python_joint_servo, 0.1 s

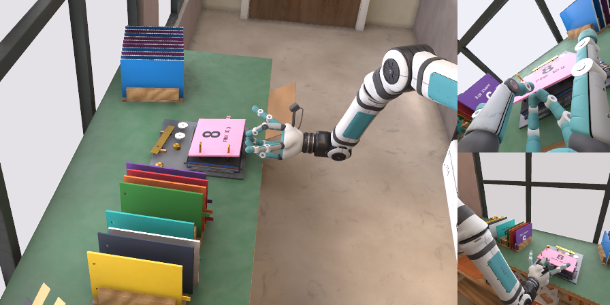R joints 58 94 63 -65 -78 -159, 601 -442 78, 100 8 -3, -3 0 -100, 9, tips 0 -12 146, 102 -33 138, 8 10 146, -8 9 146, -97 -31 141. Torso joints 841. Base. Camera 462 920 1076, 11 -78 -61, -98 -19 6
arm.servo_j([1.009, 1.643, 1.093, -1.133, -1.357, -2.778])
arm.gripper.move(0.009)
arm.move_thumb(0.000, -0.012, 0.146)
arm.move_index(0.102, -0.033, 0.138)
arm.move_middle(0.008, 0.010, 0.146)
arm.move_ring(-0.008, 0.009, 0.146)
arm.move_little(-0.097, -0.031, 0.141)
torso.move(0.841)
base.move(0.000, 0.000, 0.000)

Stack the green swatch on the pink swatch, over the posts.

arm.servo_j([0.954, 1.469, 1.350, -1.044, -1.253, -2.766])
arm.gripper.move(0.012)
arm.move_thumb(0.000, -0.014, 0.146)
arm.move_index(0.110, -0.036, 0.132)
arm.move_middle(0.008, 0.011, 0.147)
arm.move_ring(-0.008, 0.011, 0.146)
arm.move_little(-0.110, -0.036, 0.132)
